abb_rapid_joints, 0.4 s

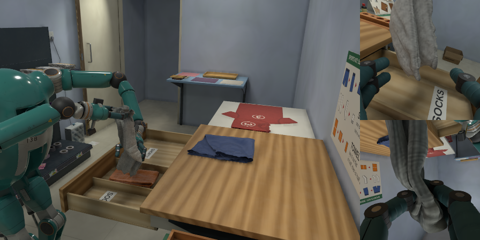R joints 75 61 -43 106 93 -34 -97, 570 -23 1132, 44 85 -30, -88 47 1, 0, tips 0 -7 146, 12 4 148, -12 6 147. L joints 90 61 -110 89 -137 -40 -44, 539 74 911, 24 -95 -21, -95 -27 17, 84, tips 0 51 145, 12 -50 147, -12 -50 147. Torso joints 459. Base. Camera 1058 -954 1476, -26 91 -33, 96 29 3
T_ROB_R: MoveAbsJ [75.3,60.8,-43.1,106.0,92.9,-33.7,-96.7], vmax, fine, tool0;
T_ROB_R: g_MoveTo 0.0;
T_ROB_R: Set_thumb [0.0,-6.9,146.1];
T_ROB_R: Set_index [11.5,4.1,147.5];
T_ROB_R: Set_middle [-11.5,5.8,147.5];
T_ROB_L: MoveAbsJ [90.2,61.2,-109.9,88.8,-137.4,-40.1,-44.4], vmax, fine, tool0;
T_ROB_L: g_MoveTo 83.5;
T_ROB_L: Set_thumb [0.0,50.9,145.4];
T_ROB_L: Set_index [11.5,-49.7,146.7];
T_ROB_L: Set_middle [-11.5,-49.7,147.0];
Set_torso [458.9];
Set_base [0.0,0.0,0.0];

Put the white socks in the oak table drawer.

T_ROB_R: Set_thumb [0.0,20.0,129.7];
T_ROB_R: Set_index [11.5,-18.7,135.2];
T_ROB_R: Set_middle [-11.5,-16.0,135.7];
T_ROB_L: MoveAbsJ [78.3,66.2,-94.2,102.7,-120.9,-22.0,-65.0], vmax, fine, tool0;
T_ROB_L: g_MoveTo 84.0;
T_ROB_L: Set_index [11.5,-49.8,146.7];
T_ROB_L: Set_middle [-11.5,-49.8,147.0];
Set_base [-0.1,0.2,0.0];
